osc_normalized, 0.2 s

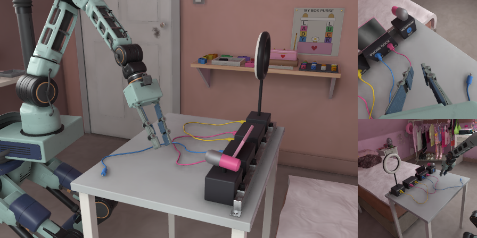R 510 -111 83, 45 -33 -83, -60 -80 -1, 28. Base. Camera 799 -1041 488, -23 92 -33, 97 24 0

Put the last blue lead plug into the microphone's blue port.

[-0.248, -0.127, -0.012, -0.005, -0.002, -0.233, 0.59, 0.000, 0.000, 0.000]
